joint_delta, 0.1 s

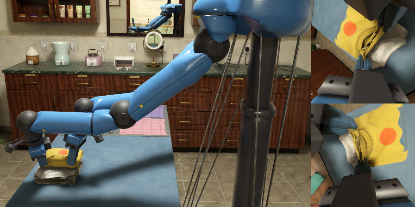R joints -43 47 45 -7 -78 41, 580 220 69, 25 8 -96, 6 -100 -7, 5. L joints 12 44 47 27 -92 -163, 685 242 70, 9 -44 -89, -45 78 -43, 6. Torso joints 667. Base. Camera 91 1227 644, 15 -94 -30, -99 -17 2

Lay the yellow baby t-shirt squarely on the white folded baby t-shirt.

R499508487500505503495 L501499507490501497498 B500500500
